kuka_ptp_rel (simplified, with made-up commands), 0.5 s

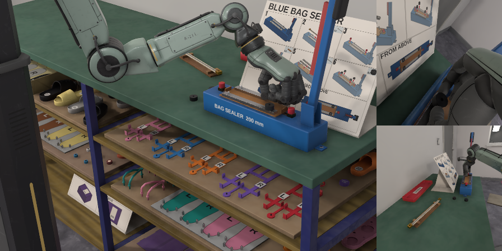R joints 33 11 98 -27 -80 43, 506 -371 70, 1 -4 -100, 20 -98 4, 12, tips 22 33 128, 24 75 131, 8 52 90, -14 48 80. Torso joints 716. Base. Camera -673 -1318 795, 59 66 -46, 73 -68 -5

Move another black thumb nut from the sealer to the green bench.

PTP_REL {A1 4.41, A2 -1.95, A3 2.97, A4 11.47, A5 6.42, A6 -20.38}
GRIP(0.0)
SET_thumb({thumb_x 0.8, thumb_y 12.8, thumb_z -4.3})
SET_index({index_x 2.0, index_y -11.3, index_z -4.7})
SET_middle({middle_x 0.8, middle_y -0.7, middle_z -7.4})
SET_ring({ring_x 0.3, ring_y 0.1, ring_z -5.2})
